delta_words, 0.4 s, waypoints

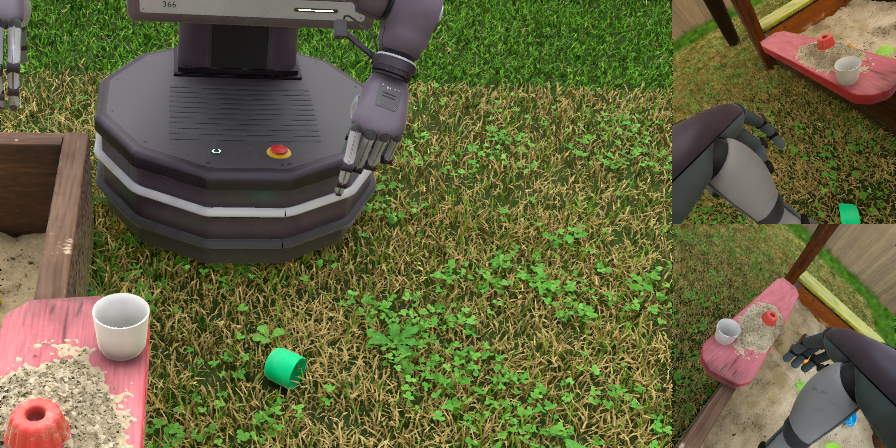R -373 616 1194, 0 100 0, 14 0 -99, 114, tips 15 -24 137, 21 109 141, 4 109 141, -13 110 136, -28 111 118. L 88 732 1228, -23 97 9, 10 -7 99, 61, tips 15 12 140, 15 -93 141, 6 -35 80, -9 -33 70, -22 -32 62. Camera 1204, 6 56 83, 99 -10 0

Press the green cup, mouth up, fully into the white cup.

R left 23 near 3 tipaway 0 L left 14 down 113 away 8 tipaway 2 cw 12 tipleft 14 open 2t500501500i500497500m500500501r500500500l500500500
